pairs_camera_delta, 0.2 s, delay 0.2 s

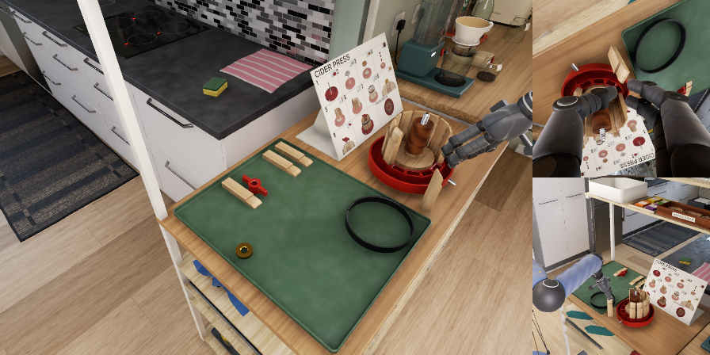R 469 -51 827, -36 48 80, -89 8 -44, 14, tips 0 -18 175, 15 19 177, -15 17 177. Base. Camera 736, -1 -72 -69

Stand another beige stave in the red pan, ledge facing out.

position x=-19 y=+14 z=+14 rotation rx=-14.7 ry=+21.5 rz=-1.3 grip=+4 thumb thumb_x=+0 thumb_y=-3 thumb_z=+2 index index_x=+0 index_y=+1 index_z=+1 middle middle_x=+0 middle_y=+2 middle_z=+1 | base forward=+0 left=+0 turn_left=+0.0
